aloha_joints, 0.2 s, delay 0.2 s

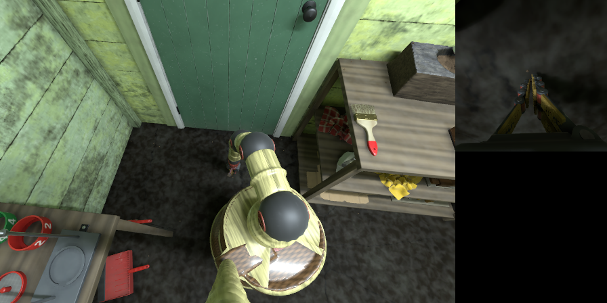R joints 12 99 35 39 0 8 33, 474 -92 41, 0 0 -100, 71 71 0, 4. Torso joints 11. Base. Head -25 64. Camera 33 164 1481, 39 -19 -90, -42 -91 0
[0.205, 1.724, 0.608, 0.672, 0.007, 0.132, 0.575, 0.03, 0.011, 0.000, 0.000, 0.000, -0.438, 1.118]

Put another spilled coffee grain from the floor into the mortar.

[0.206, 1.722, 0.611, 0.676, 0.004, 0.131, 0.577, 0.05, 0.011, 0.000, 0.000, 0.000, -0.437, 1.118]
